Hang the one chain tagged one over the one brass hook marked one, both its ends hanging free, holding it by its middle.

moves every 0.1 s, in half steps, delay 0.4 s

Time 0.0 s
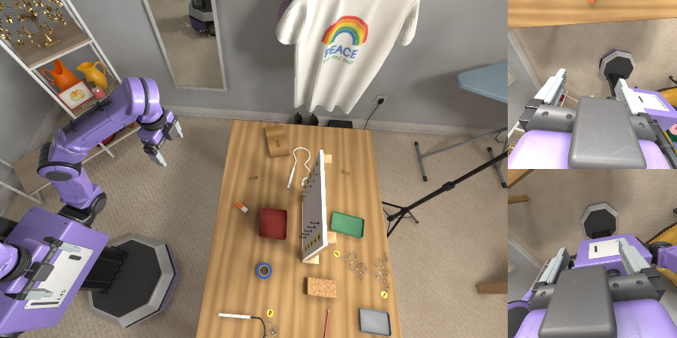C563 R383662264500600500467500406094e332646209 L439655346500600500467500406094e370645331

hold
R500494500 L500494500e500494500
R500482500e500482500 L500480500e500482500
R500462500e500464502 L500462500e502464502
R500444500e502452502 L500444500e504452504
R498430500e508446497 L500430500e503444506
R500428500e508442495 L500428500e501440506
R500432500e504440498 L500432498e500438502
R500444498e492434501 L500444500e498436496
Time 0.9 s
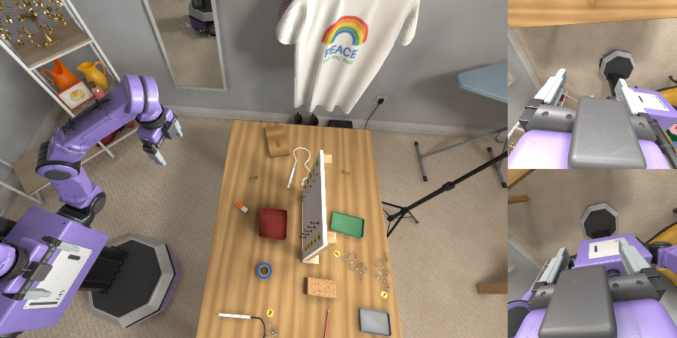C563 R383659264500600500467500406094e332642210 L439652346500600500467500406094e370641331

R500462500e492448499 L500462500e495450492
hold
hold
hold
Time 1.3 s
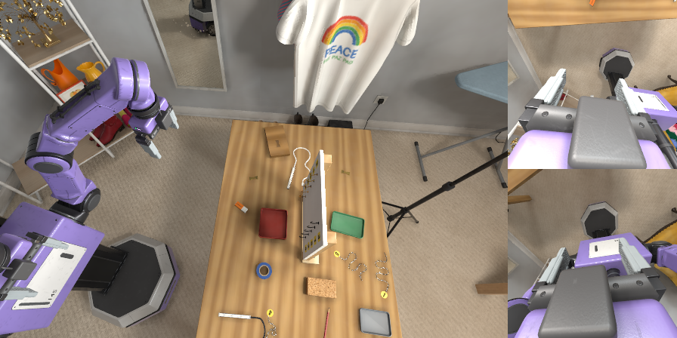C563 R383649264501600500466501406094e333635209 L439642346501600500467501406094e370634332

hold
hold
L498498500
B503500503
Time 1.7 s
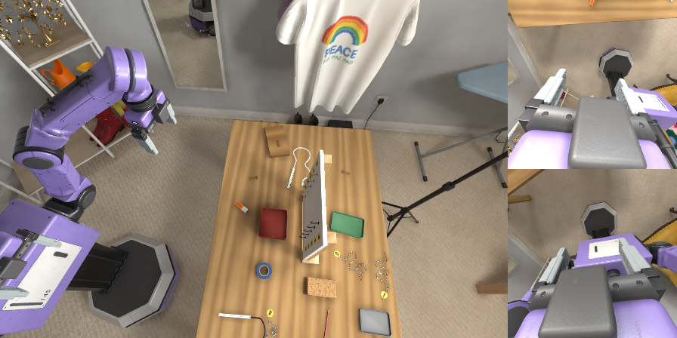C563 R383644264500600500467500406094e332629209 L439637346500600500467500406094e370627331

B509500509
B517500518
B526501527
B534501535
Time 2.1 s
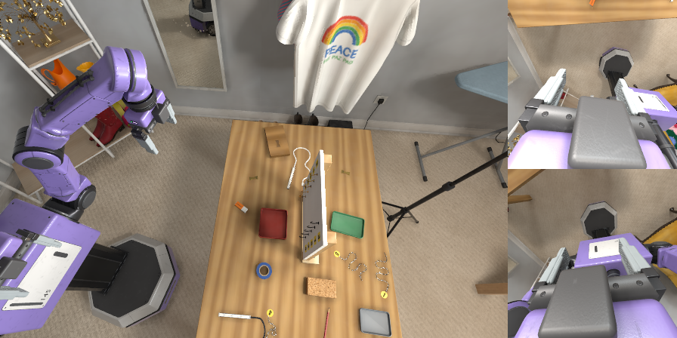C563 R383644264500600500467500406094e332629209 L439637346500600500467500406094e370627331

L504502502 B542502542
L502502502 B548502548
B555503555
R502502502 B560503560
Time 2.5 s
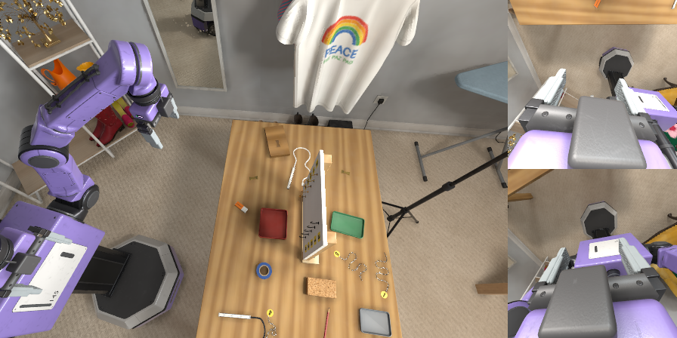C563 R393644266500600500474500403094e347629208 L443637352500600500474500403094e375627332

B564504565
L502502504 B568504568
B571505571
B572505572
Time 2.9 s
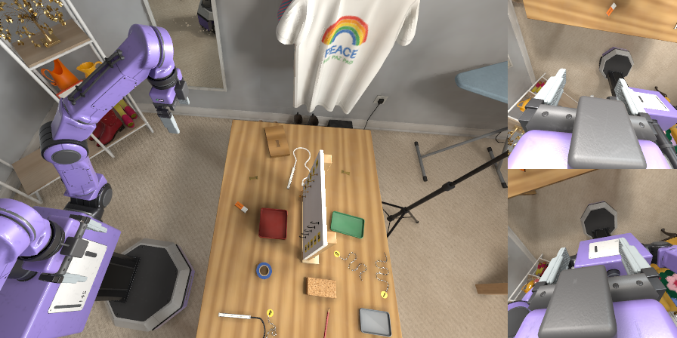C563 R415644274500600500489500401094e380629209 L450637367500600500489500401094e387627336

B572505572
B572505571
B571505571
B568505568
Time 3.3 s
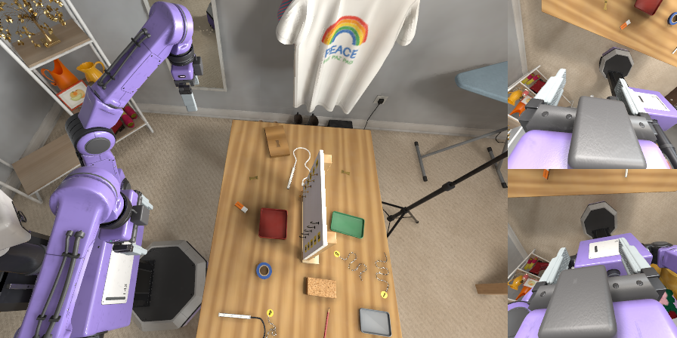C563 R439644287500600500508500400094e410629215 L457637385500600500508500400094e398627342

B564504564
B560504559
B555503554
L498498498 B549503548
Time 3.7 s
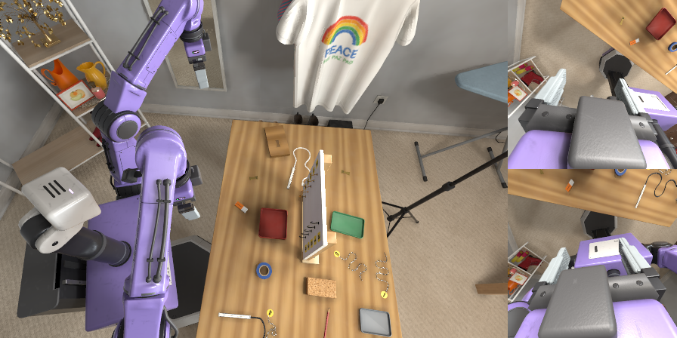C563 R464645307500600500529500404094e451629231 L460637406500600500529500404094e411627352

B542502541
B534502534
L498498496 B526501526
B518501517
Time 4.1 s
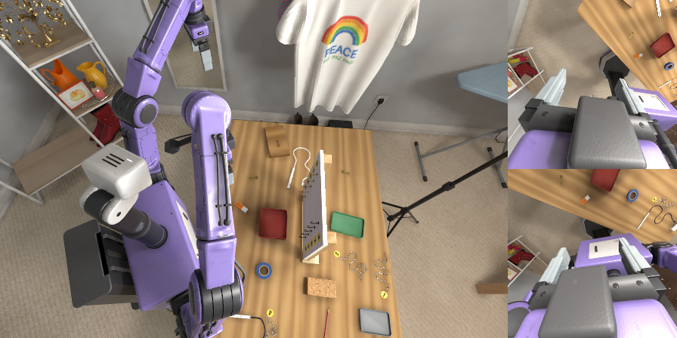C563 R480645327500600500545500411094e482629251 L459637425500600500545500411094e421627363

R497498494 L500498496 B510501509
hold
L500498496
hold
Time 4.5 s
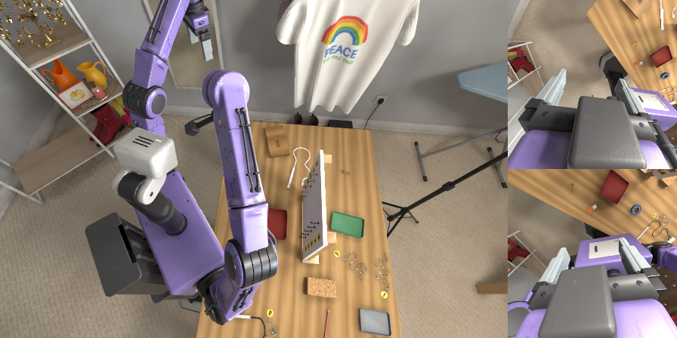C563 R487645340500600500553500415094e498629265 L458638435500600500553500415094e426627370

hold
hold
hold
hold
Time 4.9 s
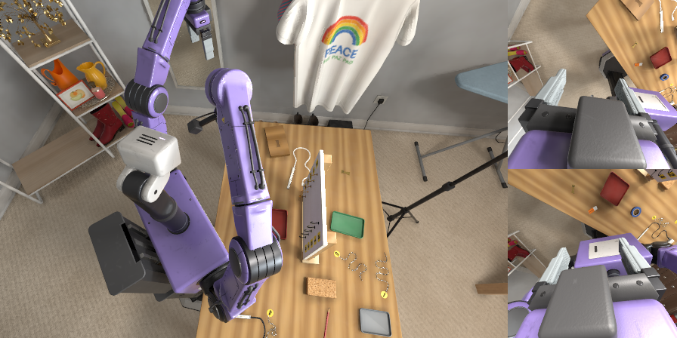C563 R488644340500600500554500416094e501629267 L458637435500600500554500416094e427627371

hold
R507500493502502500500
R519500486504504500497
R540498470508510501500
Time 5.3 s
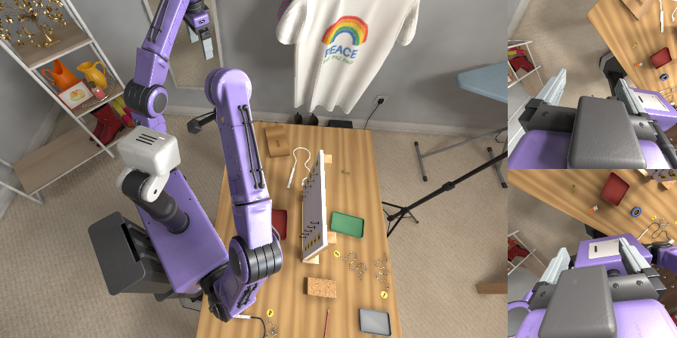C563 R488644340500600500554500416094e501629267 L458637435500600500554500416094e427627371

R562496454510514501496
R585494436514520501500
R602492423518524500497
R613492416520526500500
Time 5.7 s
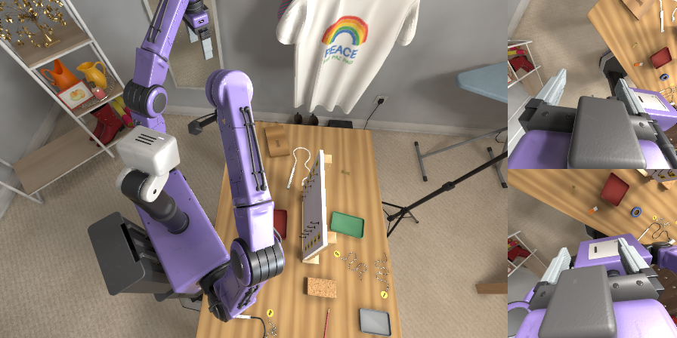C563 R490644339500600502553501415091e503629265 L457637435500600500554500416094e427627371

R619492411522528502496
R621492411522528502500
R619492411522528502497
R619492411522528500500e544548404
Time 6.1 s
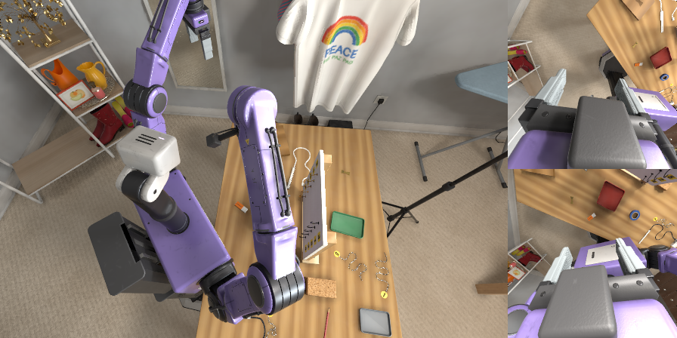C563 R502644330500600509544508411084e510630255 L457637435500600500554500416094e427627371

R619492411522528500496e538552410
R623494411520530500500e531552417
R623498411520530500496e524552424
R625504411518528500500
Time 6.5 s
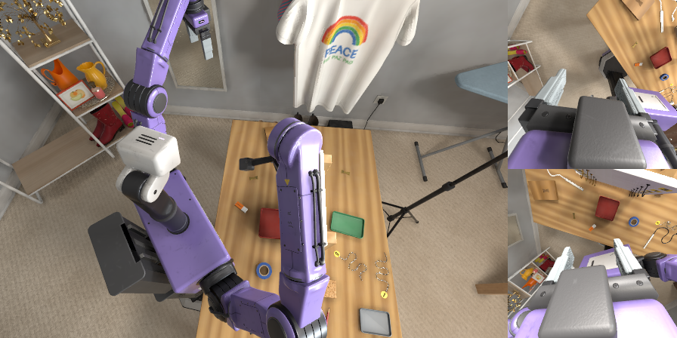C563 R521642316501598522530520407077e520635237 L457637435500600500554500416094e427627371

R623514413516526501495
R623524415512526501500
R624536419508524501495
R622550423506524499500
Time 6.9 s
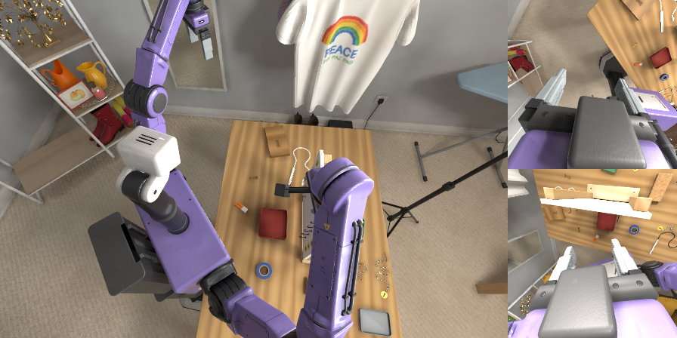C563 R540641303505594533515532406069e525643224 L457637435500600500554500416094e427627371

R618562428502522500494
R615576432498520500500
R611586436494518501494
R605598443490516501500
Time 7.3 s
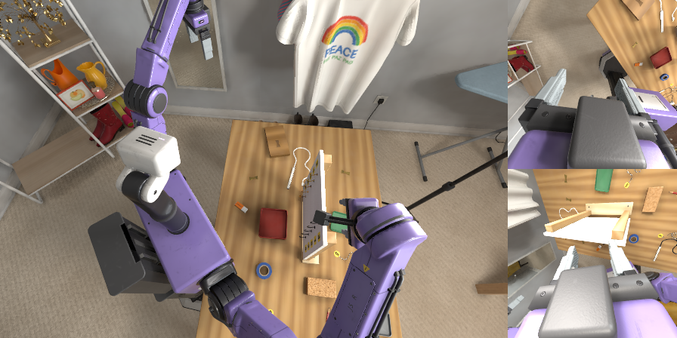C563 R559645290509592538502538408059e528651214 L457637435500600500554500416094e427628371

R600606447488514501495
R596610452486512501500
R595614456486510501494
R591616460484510501500
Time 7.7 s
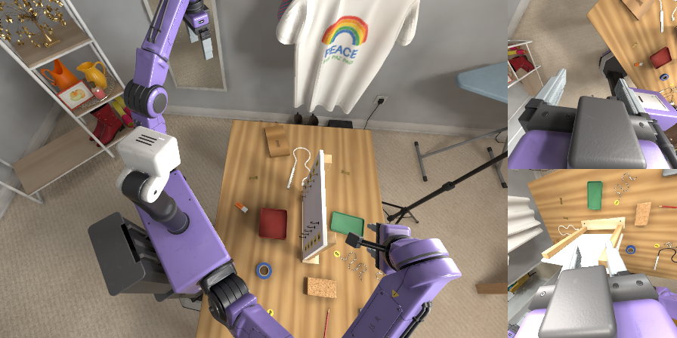C563 R577657279512592537492538408047e530659208 L457637435500600500554500416094e427628371

R589620462484510501495
R587622466482508502500
R586626471482508502495
R580628477482506500500
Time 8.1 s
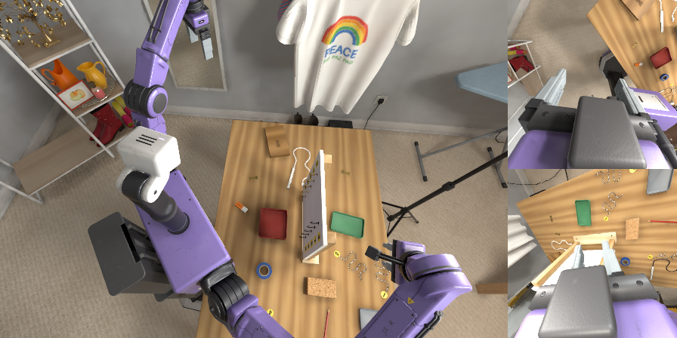C563 R592674272513595530486531406036e533665206 L457637435500600500554500416094e427628371

R577632481482504500496
R571634490482502498500
R568636496482500498492
R565636504482498498500
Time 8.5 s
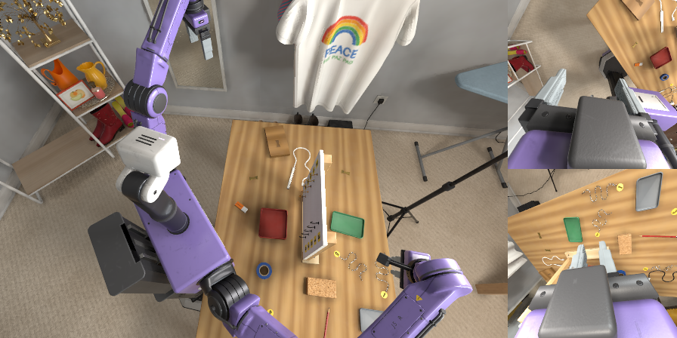C563 R607696266513597519481521404026e537670208 L457637435500600500554500416094e427628371

R561638511482498500500
R557640511482498500500
R553640511484498501500
R545636508488498503500
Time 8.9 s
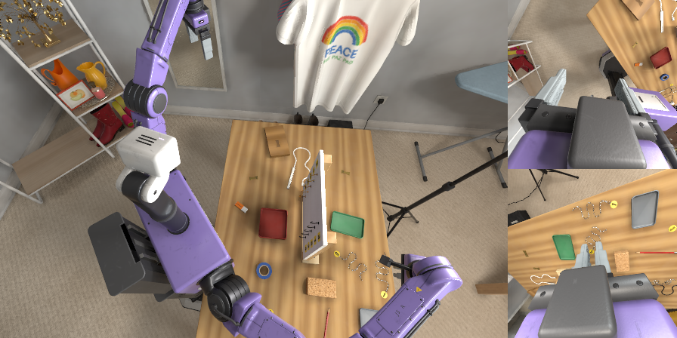C563 R617714265513599510481513403014e541673212 L457637435500600500554500416094e427628371

R539626507492498505500
R528604504496498504500
R520578502500498504500
R512548503
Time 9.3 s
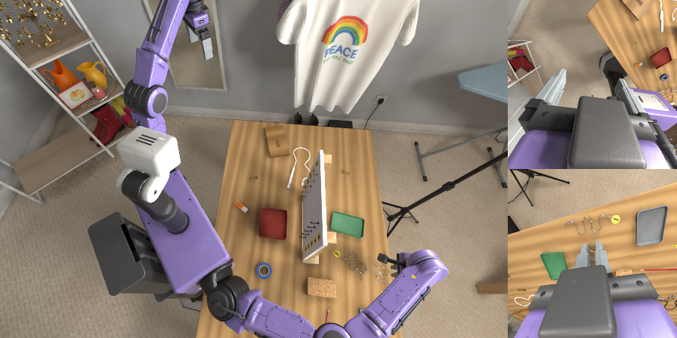C563 R627738266512599500482502402014e548679223 L457637435500600500554500416094e427628371

R506526501
R502510502500500500500
hold
hold
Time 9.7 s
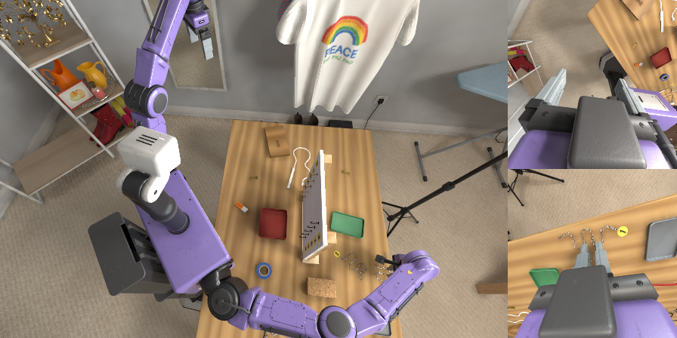C563 R630752267509600498482500402014e551684229 L457637435500600500554500416094e427628371

hold
R498508500
R496516500
R494532501500502500500
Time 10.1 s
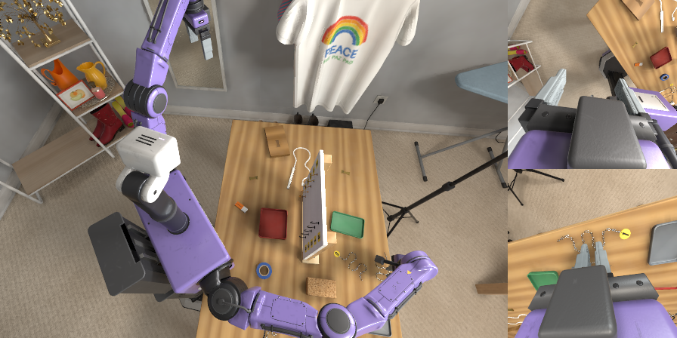C563 R631754267509600499483500402014e552685230 L457637435500600500554500416094e427628371

R492544501
R492548501
R494546501
R498538500
R498532502
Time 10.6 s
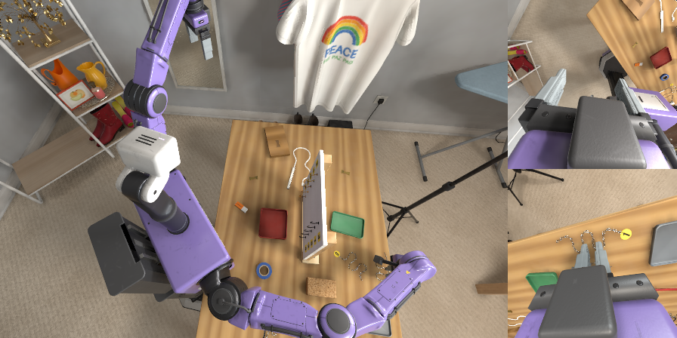C563 R630756267509600499482500402014e552686230 L457637435500600500554500416094e427628371

R500526502
R500522500
hold
R500508500
